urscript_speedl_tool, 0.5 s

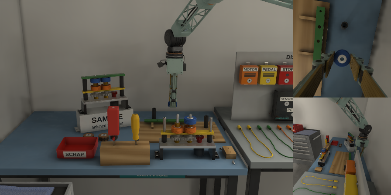R 139 493 1573, -1 100 2, 0 -2 100, 47. Camera 563, 0 29 96, 100 0 0

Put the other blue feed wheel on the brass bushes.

speedl(in_tool([0.007, -0.210, -0.101, 0.00, 0.00, 0.00]), a=5)
rq_move(200)
